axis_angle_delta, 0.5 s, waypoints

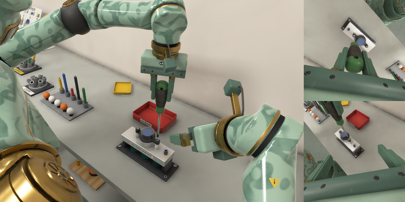R 418 -259 270, 29 69 -66, 92 -39 0, 110. L 443 -109 288, 1 1 -100, -62 78 0, 32. Base. Camera 80 -455 614, 57 60 -57, 75 -66 5

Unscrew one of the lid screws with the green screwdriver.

right position: 0.0 0.0 0.0; gripper: 11.0
left position: -0.1 0.1 -0.2; rotation: 0.00 0.00 -1.00 29.9; gripper: 0.0
base: 0.0 0.0 0.0
